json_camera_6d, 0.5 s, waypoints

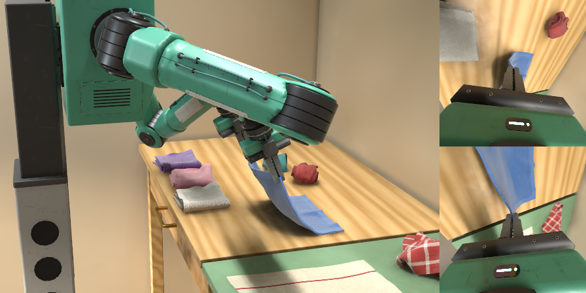R 146 75 1601, 37 86 35, 89 -43 12, 3. L 80 10 1807, 38 85 36, 89 -45 12, 3. Base. Camera 846, 0 -95 -30
{"right": {"position": [0.146, 0.075, 1.601], "rotation": [-0.252, -0.272, 0.929, 0.894, -0.433, 0.115], "gripper": 0.003}, "left": {"position": [0.080, 0.010, 1.807], "rotation": [-0.264, -0.275, 0.924, 0.886, -0.449, 0.120], "gripper": 0.003}, "base": [0.000, 0.000, 0.000]}

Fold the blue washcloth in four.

{"right": {"position": [0.121, 0.084, 1.593], "rotation": [-0.253, -0.277, 0.927, 0.940, -0.297, 0.168], "gripper": 0.005}, "left": {"position": [0.054, 0.019, 1.799], "rotation": [-0.267, -0.280, 0.922, 0.931, -0.324, 0.171], "gripper": 0.003}, "base": [0.000, 0.000, 0.000]}
